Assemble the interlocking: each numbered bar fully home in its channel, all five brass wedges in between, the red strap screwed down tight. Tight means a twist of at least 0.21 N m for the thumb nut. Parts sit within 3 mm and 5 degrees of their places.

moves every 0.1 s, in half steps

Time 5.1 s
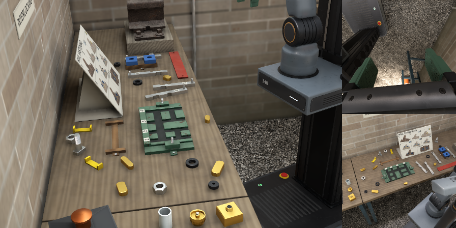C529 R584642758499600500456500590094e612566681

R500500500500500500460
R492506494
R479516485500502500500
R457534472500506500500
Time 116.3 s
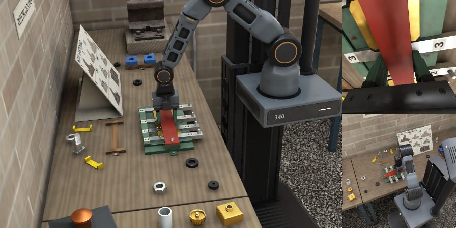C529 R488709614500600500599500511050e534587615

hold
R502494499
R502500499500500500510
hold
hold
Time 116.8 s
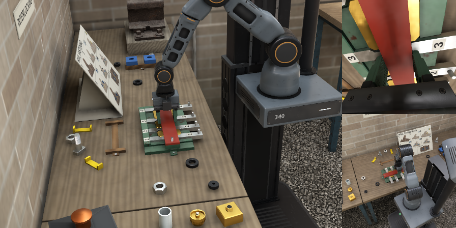C529 R488709614500600500599500511051e534587615

hold
hold
hold
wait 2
R500482500
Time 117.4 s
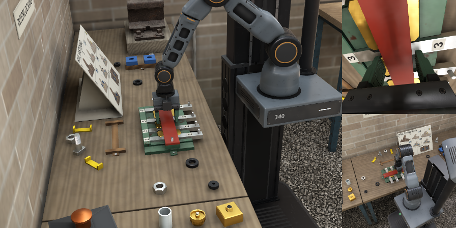C529 R488709614500600500599500511060e534587615

R501462498502498499500
R506440484500484500500
R513432465500466500503
R523450441500442500500
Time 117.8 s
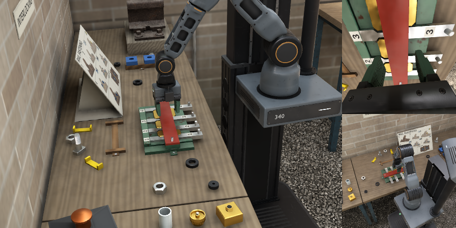C529 R490696609500600500596500527060e541581613

R532480424499426498500
R535496413499416498500
R535500413500414500500
R537500412500414500500
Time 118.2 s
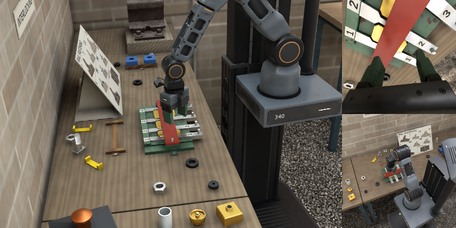C529 R498695591500600501563499578063e546577605

R533500413500416500500
R533500413499416498500
R535500413498414499500
R535500413498416499500
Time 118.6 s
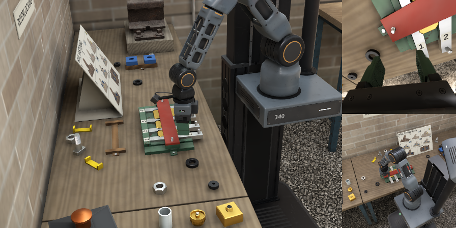C529 R505695573500600500506500600063e549577596

R535500413500414500500
R535500413500416500500
R535500413499416498500
R533502413499416498500
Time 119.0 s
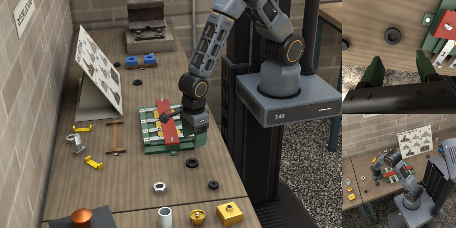C529 R512695557500600501454499589063e553578587

R535506411499414498500
R535514413498416499500
R532520418498418499500
R529524427500428500500
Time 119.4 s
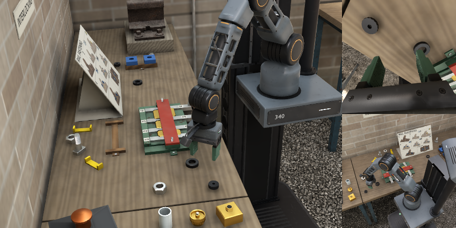C529 R520699537500600500408500540063e555582577

R524522439500440500500
R518518455498456501500
R511512472498472501500
R504506486500486500500
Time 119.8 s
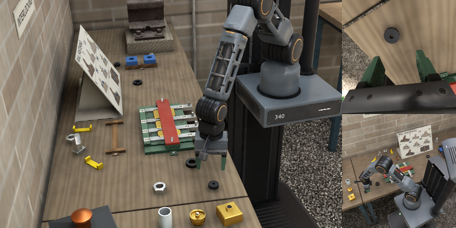C529 R523702528499600500401499512063e556586571

hold
hold
hold
R504512491500500500483
R504524478
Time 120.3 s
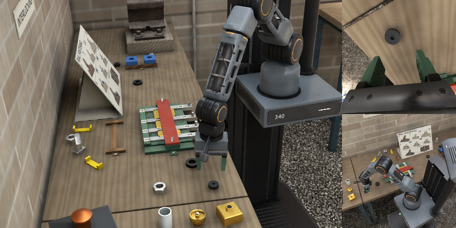C529 R523702528500600500401500512063e556587569

R505536467
R505540465
R503538474
R501534483
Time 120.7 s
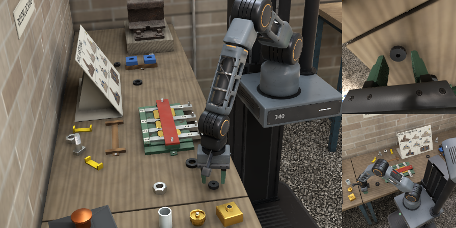C529 R524710522500600501401500512046e555594563

R500528494
R499522498
R500512500
R500504500
